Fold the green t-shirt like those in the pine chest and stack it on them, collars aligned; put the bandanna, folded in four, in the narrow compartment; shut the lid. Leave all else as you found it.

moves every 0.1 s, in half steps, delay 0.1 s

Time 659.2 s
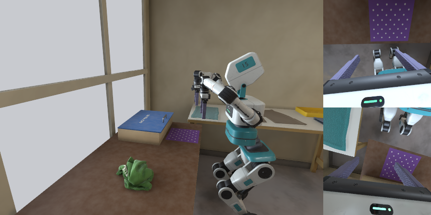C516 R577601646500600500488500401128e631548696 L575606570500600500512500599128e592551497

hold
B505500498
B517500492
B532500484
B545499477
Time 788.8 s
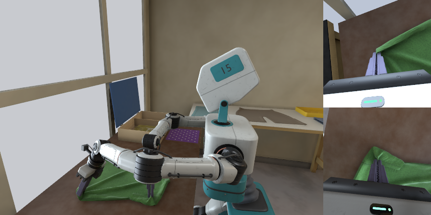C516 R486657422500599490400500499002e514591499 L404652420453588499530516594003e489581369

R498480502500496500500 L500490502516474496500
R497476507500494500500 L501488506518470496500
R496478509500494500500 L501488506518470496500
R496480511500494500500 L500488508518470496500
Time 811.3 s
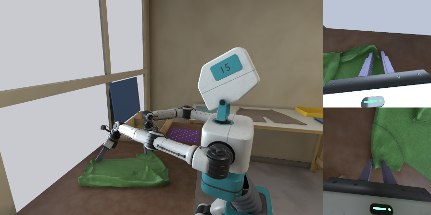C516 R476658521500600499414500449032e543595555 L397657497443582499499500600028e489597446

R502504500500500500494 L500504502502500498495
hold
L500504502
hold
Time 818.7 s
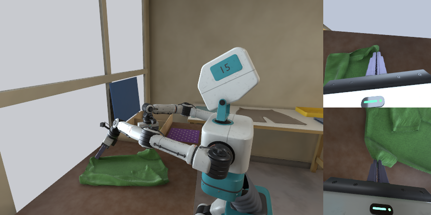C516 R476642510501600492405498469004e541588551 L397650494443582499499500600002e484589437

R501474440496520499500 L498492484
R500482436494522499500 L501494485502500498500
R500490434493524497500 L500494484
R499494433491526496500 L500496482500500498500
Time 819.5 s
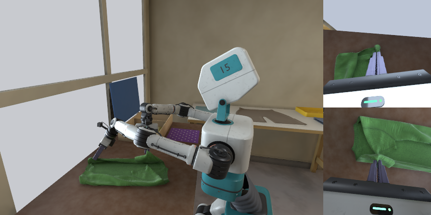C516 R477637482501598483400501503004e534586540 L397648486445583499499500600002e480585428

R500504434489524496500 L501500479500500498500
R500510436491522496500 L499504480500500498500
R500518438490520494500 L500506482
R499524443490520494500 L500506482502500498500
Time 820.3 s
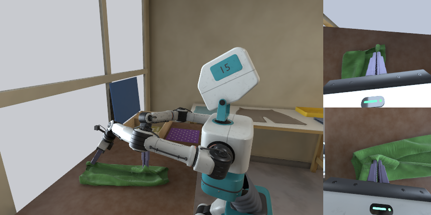C516 R477644456501595469407512535004e530592529 L397650478447585499499500600002e477583419

R501522467493512497500 L498508484
R502524471493512497500 L500508482
R501524475493510497500 L500510484
R499522480493510497500 L501510485
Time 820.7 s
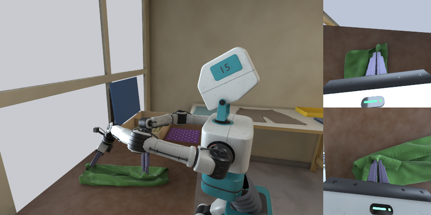C516 R477650449500593464411517543004e529597527 L397652474447585499499500600002e476583414

R499512488 L500508492
R501504496500502498500
L500500500
hold
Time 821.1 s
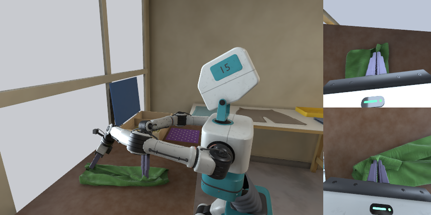C516 R477651447500593462413519545004e529598526 L397653473447585499499500600002e476583413

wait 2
R498484509501490506500 L501496504
R497468515505478511500 L499490506
R498464519507474513500 L500488508
R498468519505474513500 L500492508
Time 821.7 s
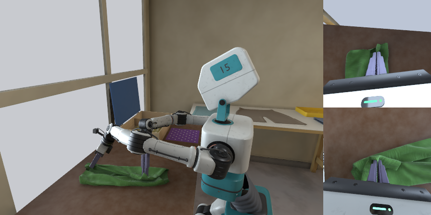C516 R477648449499593464409514538004e529596527 L397652473447585499499500600002e476583413

R499470521505474513500 L500492510
R499470523505474513500 L501492512
R497474525507474513500 L500494510
R496478526507474513500 L500496510
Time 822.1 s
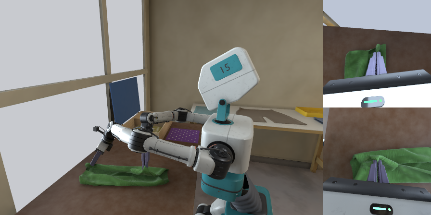C516 R476641453497594467402503520004e530592529 L397650476447585499499500600002e476582416

R498480527507470511500 L499496513
R497480533507466513500 L499496515
R497480540509466512500 L500496516500500502500
R497482542509466512500 L500496516
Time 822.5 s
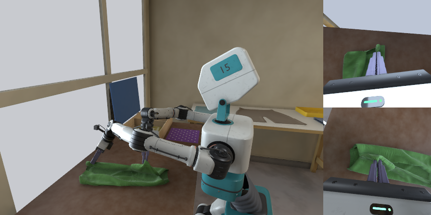C516 R476636460494596471400493497004e531589532 L397649478447585499499500600002e477583419

R498484544509466512500 L500496516
R498486546509466514500 L500496518
R498486544509466514500 L500498518500500502500
R495488542509466512500 L500498516
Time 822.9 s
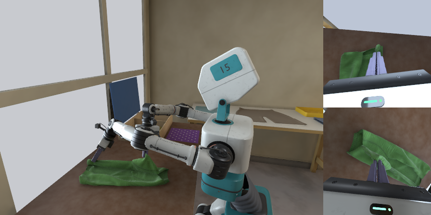C516 R475633470491597476406484470004e533586537 L397648482446584499499500600002e478583423

R495492540509466512500 L499498515
R496496538509466512500 L501500512
R498498535510466510500 L501502512500500502500
R499500533510466510500 L499502513
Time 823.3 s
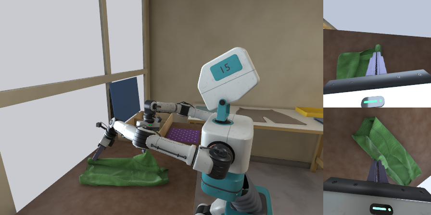C516 R474631479487597479419478446004e535585542 L397648485446584499499500600002e479584426

R499502531510466510500 L498502511
R497504531510466508500 L501502512
R497504531510466508500 L500502510
R498504529510466510500 L500504508498500502500
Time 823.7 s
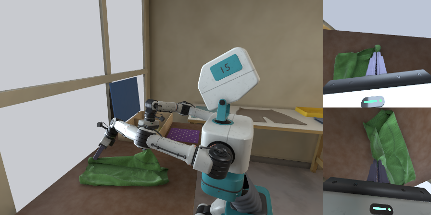C516 R473631486485597483438477425004e537585546 L397648488445584500499500600002e480586429

R497504525510466510500 L500504508
R499504521510466508500 L499504506
R498506517510466508500 L499502504
R498506509510466510500 L501502504
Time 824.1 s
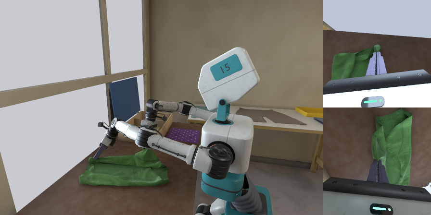C516 R473632492481597487465481408004e540586550 L397649490444583499498500600002e481587432

R500504498509466510500 L500500500
R499502488507468511500 L499500496
R497504476505468511500 L501498494
R496504466504468509500 L500498492
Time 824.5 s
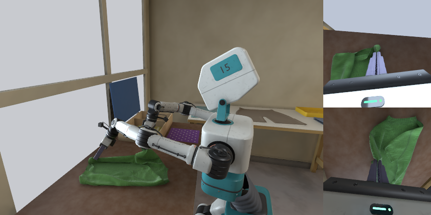C516 R472633491477596487488484402004e540587551 L397649490444583499499500600002e481587432

R499504457504468509500 L499498488502500498500
R500506453505468511500 L499498486
R500508453505468511500 L501498487
R498508453505468511500 L501500485500500498500
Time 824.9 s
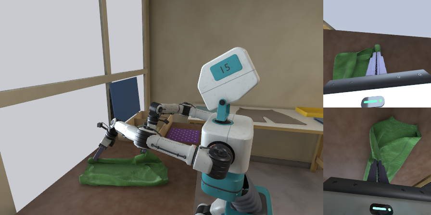C516 R472634483473595484514488402004e539588548 L397649487445584500499500600002e480586428

R498512453505472511500 L498502484
R499518451505478511500 L500502484
R499522449503480512500 L500504482
R499526449503478512500 L500506482500500498500
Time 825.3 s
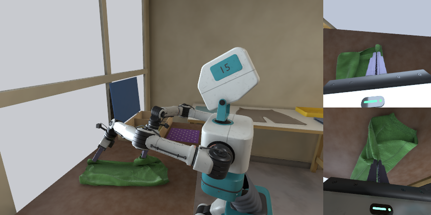C516 R472637472468593482535493407004e536589544 L397649484446584499499500600002e479584425

R499530451504478509500 L499508480
R498530453504480509500 L500508482500500498500
R499530459502486508500 L500508482
R500530465501492506500 L501510485e498494484
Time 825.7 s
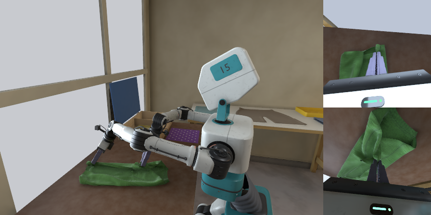C516 R472643461464591479550499413004e533592539 L397651480447585499499500600002e477584420

R501532469501494504500 L501510485e499492486
R501530475500494502500 L499508486
R499516486
hold
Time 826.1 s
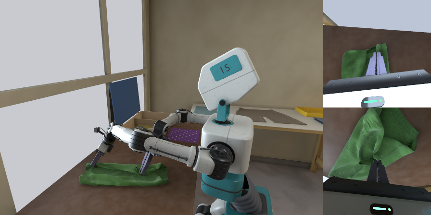C516 R472650454463590478555502417004e531596535 L397653476447585499499500600002e477583417

R500500500 L502500500
hold
hold
hold
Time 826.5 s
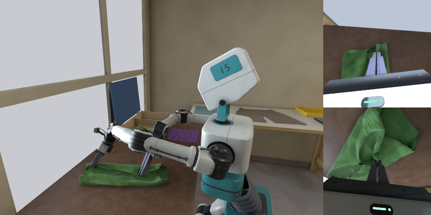C516 R472651454463590477555502416004e531596535 L397653476447585499499500600002e477583417

R505506497502500498526 L500504498500500500522
R509512494503500495500 L499506496
R507508494503500495500
R503502497
hold
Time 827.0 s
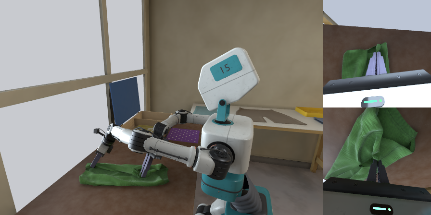C516 R473652453465591479555502416014e531596533 L397653476447585499499500600002e476583416

R500500498 L500500500
R498500490500502500500 L499500494
R498498480500504498500 L499500486
R497496470501504496500 L499500476
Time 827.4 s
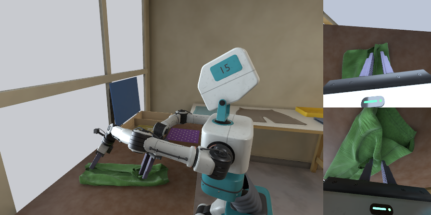C516 R473652452465591479554502416030e530596532 L397654475447585499499500600024e476583416

R498496464501504496500 L499500469
R500494465500504498500 L500498465
R506488474499506496505 L502494465500500500508
R516470488500514492500 L509480465501500496500
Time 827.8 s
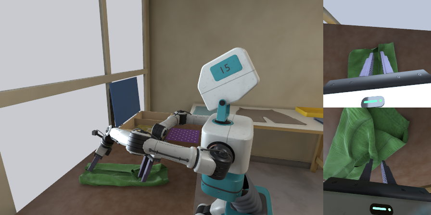C516 R473651445467592481552500414030e528595525 L397653469447585499499500600024e476581409

R524450499499520486510 L516464463500500492516
R534436505498524484500 L525446464500500490500
R537434510498526484500 L530442462500498490500
R536450514501528485500 L536448461502492489500
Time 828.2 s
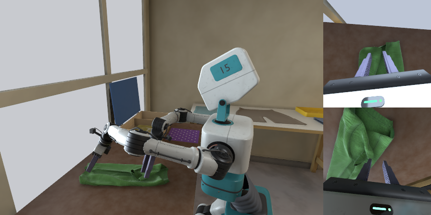C516 R478641444473595484539496408040e528589521 L401646461451587500499500600040e476576400

R533468521503532487503 L540458460505486487503
R533476529503532487500 L544462459505482485500
R535478537501532487500 L550462458505482485500
R539480546501532487500 L556464459505482487500
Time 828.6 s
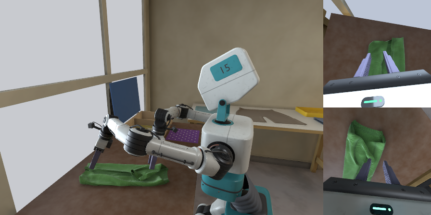C516 R486633448480598491516494401043e529583522 L410636452459591499490497599043e478571390

R541482552501532487504 L562468457505482487503
R542484560503532487500 L566470456507482486500e519480449
R544486568503532487500e524474550 L571470453507482484500
R543490574503530485500e530474559 L577474452505482485500
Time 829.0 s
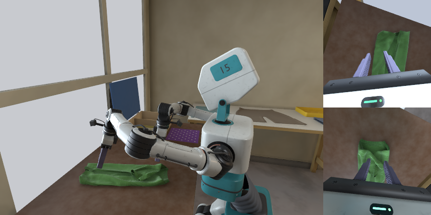C516 R494628460487599496490495401047e532580530 L423628443468595499476493597046e482566379

R545492580501530485503e535478564 L582476453505480485504
R546494586501532487500e543482570 L587480452505480485500
R544496584503530487500e547474563 L586484454505484487500
R526498553502518491500e533476536 L555492471504490491500
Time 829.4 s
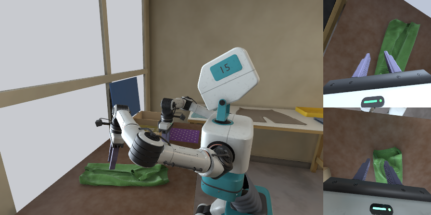C516 R504626478496600499466497406050e539575544 L441622432479598499462492592050e488565366

R508500519
R500502502502500498500
hold
L500500500 B500500501
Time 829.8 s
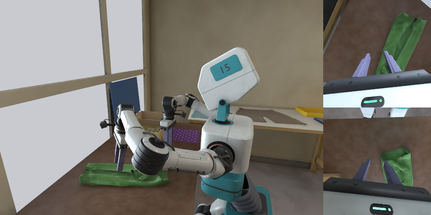C516 R508626485500600500459500409050e544572549 L448621429482598500457492590050e491566361

B499500509
B498500525
R500500498 L502500498 B498500542
L501500496 B497500555
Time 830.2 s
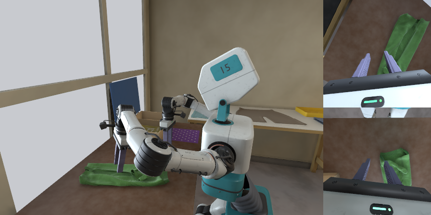C516 R506626480500600500464500407050e537572545 L450621422483598499453492588050e498566354

R500500498 B496500562
B496500564
B496499561
B497499553
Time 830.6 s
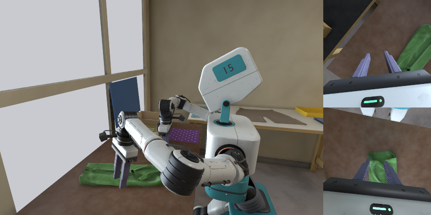C516 R503626465500600500480500402050e524572536 L458621398483598497439492579050e514566341

B498500540
B499500523
hold
L499500504
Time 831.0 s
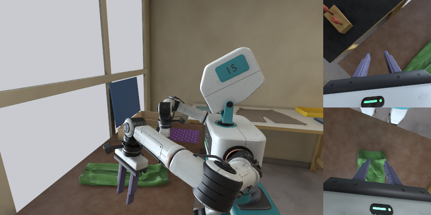C516 R503626454500600500492500400050e515572527 L466621381483598495429492570050e529566332

R498500502 L498500502
hold
hold
hold
